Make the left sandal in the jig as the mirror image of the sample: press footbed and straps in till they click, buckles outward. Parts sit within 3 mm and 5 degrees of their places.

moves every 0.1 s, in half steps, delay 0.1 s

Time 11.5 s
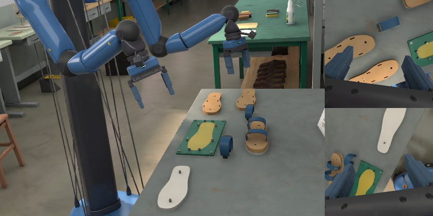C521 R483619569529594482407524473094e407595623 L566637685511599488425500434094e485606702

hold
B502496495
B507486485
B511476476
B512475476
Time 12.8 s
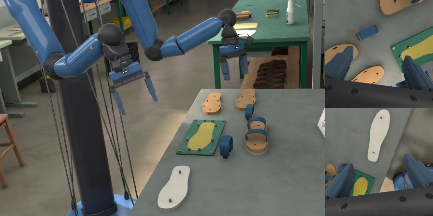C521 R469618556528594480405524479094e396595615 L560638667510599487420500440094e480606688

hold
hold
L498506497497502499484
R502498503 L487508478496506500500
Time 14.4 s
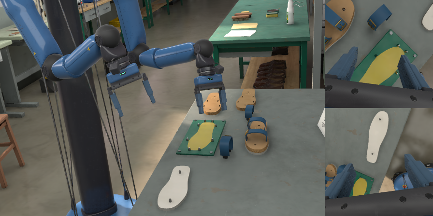C521 R468619555528594480405524480094e396595614 L529653612505591458403494476078e464609686

L448524407485518497500
L448524407485518497500
L448524407485520497500
L446524407485520497500
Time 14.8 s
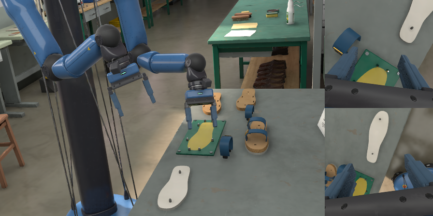C521 R468619555528594480405524480094e396595614 L517658592500586449401494491078e465609683

L447524408485520497500
L448524410485520497500
L448522407486520496500
L448522410486518496500
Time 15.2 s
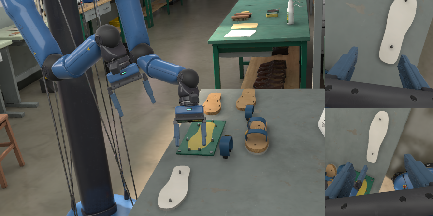C521 R468619555528594480405524480094e396595614 L505664571493580440400496507078e467607675

L453528419486516496500
L460532431487514498500
L478530458492510498500
L493526483
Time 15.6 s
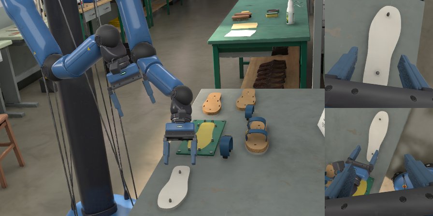C521 R468619555528594480405524480094e396595614 L495671555487575435402499518078e470604664

L499514498
L501504502
hold
hold
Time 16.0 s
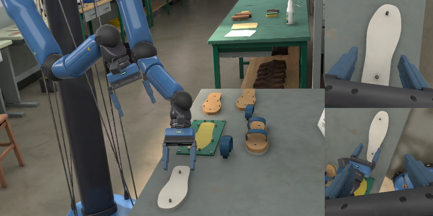C521 R468619555528594480405524480094e396595614 L494674554487574434402500519078e471603661

hold
hold
L499498498
hold
hold
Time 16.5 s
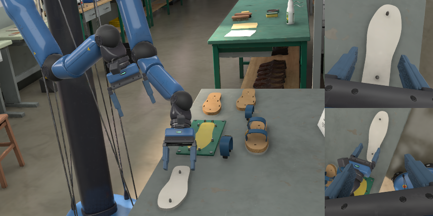C521 R468619555528594480405524480094e396595614 L494674554487574434402500519078e471603661

hold
L497508499
L496518498
L496526498
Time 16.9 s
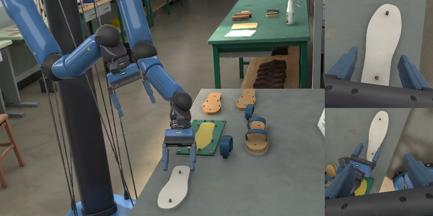C521 R468619555528594480405524480094e396595614 L494675554487574434402500519078e471602660

L495532499
L496530500
L500518500
L501508502
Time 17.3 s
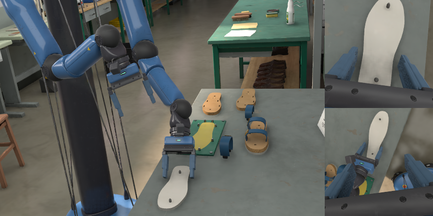C521 R468619555528594480405524480094e396595614 L493681553487574434402500519078e472601657

hold
hold
L500500500500500500464
hold
hold
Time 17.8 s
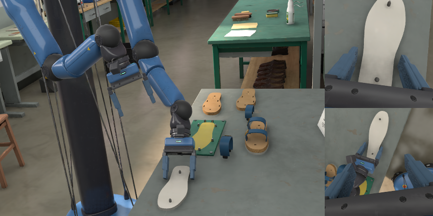C521 R468619555528594480405524480094e396595614 L493682553487574434402500519078e472600656

hold
hold
hold
hold
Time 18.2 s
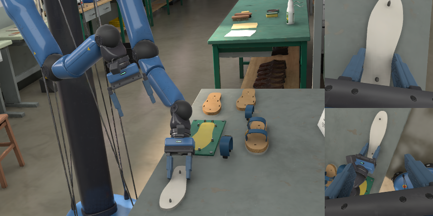C521 R468619555528594480405524480094e396595614 L493682553487574434402500519050e472600656

hold
L500486500
L500472504
L505456520500500500490
L513444541
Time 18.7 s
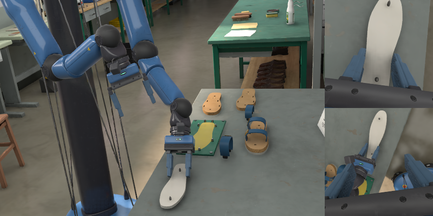C521 R468619555528594480405524480094e396595614 L494679553487574434402500519049e471601658

L522452566498502501500
L529468585
L533478592498502501500
L534484594500502500500
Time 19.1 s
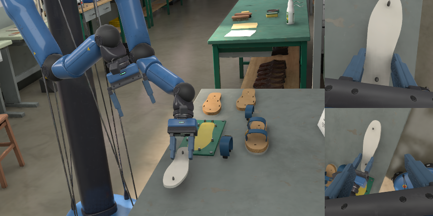C521 R468619555528594480405524480094e396595614 L498669567487574434402500520049e467607673

L532488595500502500500
L532490595500504500500
L532492595
L532494595500502500500
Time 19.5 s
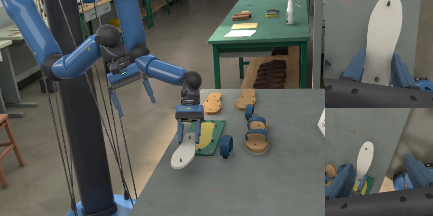C521 R468619555528594480405524480094e396595614 L506666588485574434402500522049e462609686

L533496596
L533498596500502500500
L532502595500504500500
L533506596
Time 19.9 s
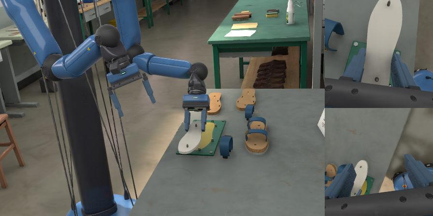C521 R468619555528594480405524480094e396595614 L513665609484574435403500523049e457610692

L533508596500502500500
L533512592500502500500
L529524581500502500500
L524534565500502500500
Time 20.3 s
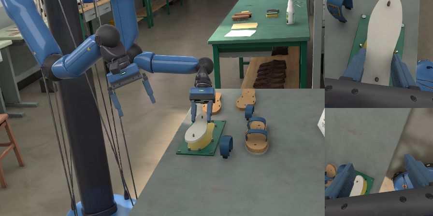C521 R468619555528594480405524480094e396595614 L520667630483574435403500525049e455610693

L515536538
L504530514
L499516503
hold
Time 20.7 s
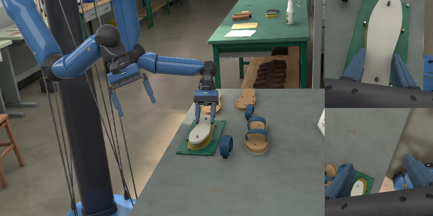C521 R468619555528594480405524480094e396595614 L523674639482574435404500526049e458610692

hold
hold
L498506501
L497512499
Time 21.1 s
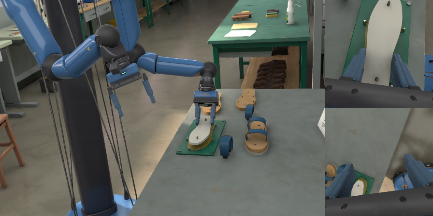C521 R468619555528594480405524480094e396595614 L523675639482574435403500526049e458610692

L497516499
L500518500
L500516500
L500514500500500500525
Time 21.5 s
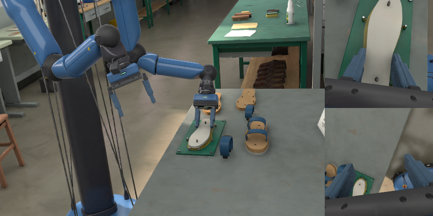C521 R468619555528594480405524480094e396595614 L523678639482574435404500526049e459610692

hold
hold
hold
hold
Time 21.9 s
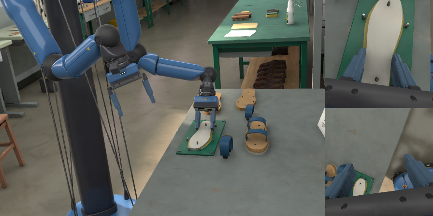C521 R468619555528594480405524480094e396595615 L523680639482574435403500526051e459610692

L500502500
hold
hold
L498490501
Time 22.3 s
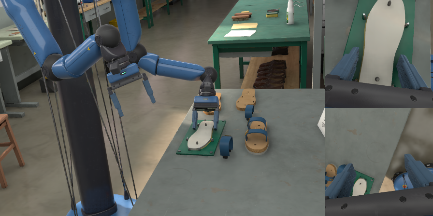C521 R468619555528594480405524480094e396595614 L523680639482574435404500526074e459610692

L502474503501502495504
L512452516502512480500
L524438533506526466500
L535442549511538452500
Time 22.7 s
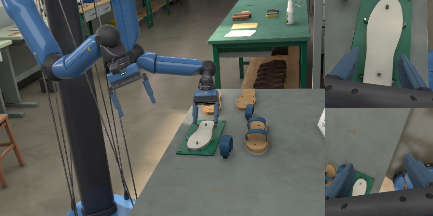C521 R468619555528594480405524480094e396595614 L525673642486577437406509533074e457610693

L543452558517548442500
L548460562522552443500
L550464566526554445500
L552468569531556450500
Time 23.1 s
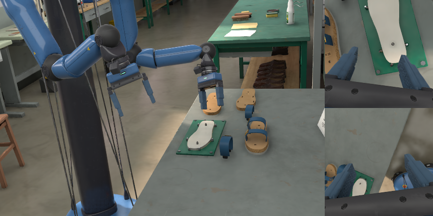C521 R468619555528594480405524480094e396595614 L534662655500587451434537566078e455610693

L553474571534558455500
L552478574537560460500
L553482575542562464500
L554488577545562469500
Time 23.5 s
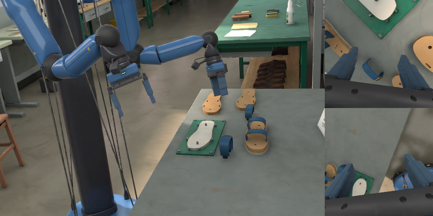C521 R468619555528594480405524480094e396595614 L546657671514595472483530594078e458610693

L554492577546562476500
L553496578548564483500
L553498578550564490500
L552502576551566496500
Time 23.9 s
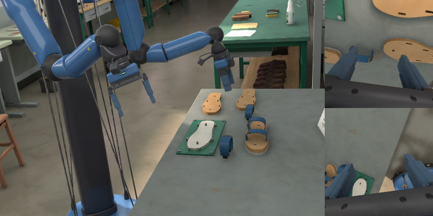C521 R468619555528594480405524480094e396595614 L557655688522597497533495594078e464609692

L549506576549566501500
L549512576549564508500
L548518574550564515500
L547522572549564520500
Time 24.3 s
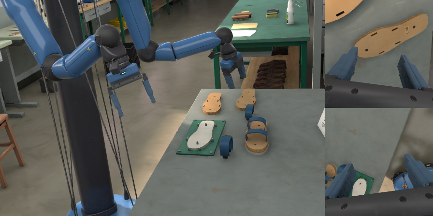C521 R468619555528594480405524480094e396595614 L568657705524595521574468559078e473608693

L545528569546564527500
L541532566543564535500
L539536563541560539500
L534542554534554538500
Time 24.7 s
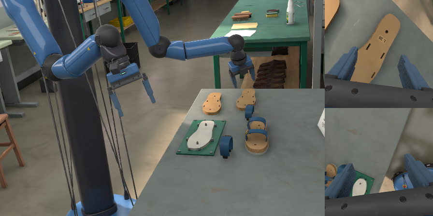C521 R468619555528594480405524480094e396595614 L578664720518589542597477506078e486605693

L526548545526546536500
L516542528516530523500
L506530510508512509500
L500516500
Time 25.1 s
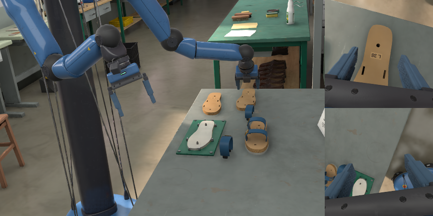C521 R468619555528594480405524480094e396595615 L583673728513584552597500477078e499599694

hold
hold
hold
L498510501
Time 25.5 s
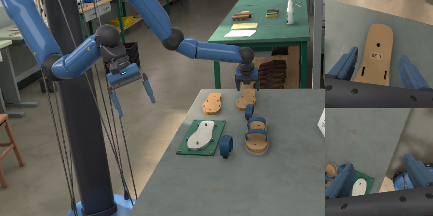C521 R468619555528594480405524480094e396595614 L583674728513584553597500476078e500598694

L499518503
L499526503
L498532501
L498528501500502500500
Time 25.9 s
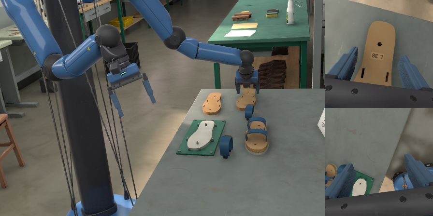C521 R468619555528594480405524480094e396595614 L583679728513584553597500476078e502597694

L500518500
hold
hold
hold
L500500500500500500464
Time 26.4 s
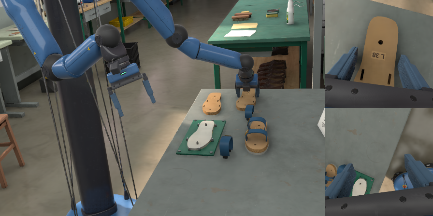C521 R468619555528594480405524480094e396595614 L582682728513584553597500476078e504596695

hold
hold
hold
hold
hold
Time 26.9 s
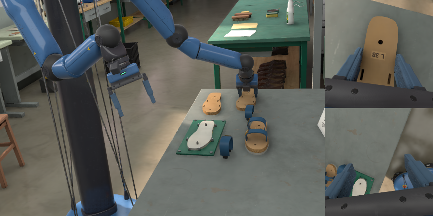C521 R468619555528594480405524480094e396595614 L583682728513584553597500476061e504596695

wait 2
L498488501
L495472499
L478456485
L455448471
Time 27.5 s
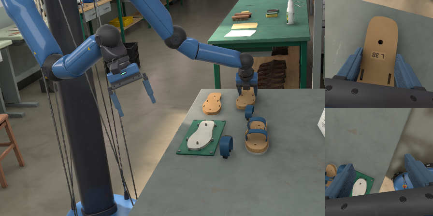C521 R468619555528594480405524480094e396595614 L582680728513584553597500476060e501598694

L433456456
L419470445
L415482438
L420486433
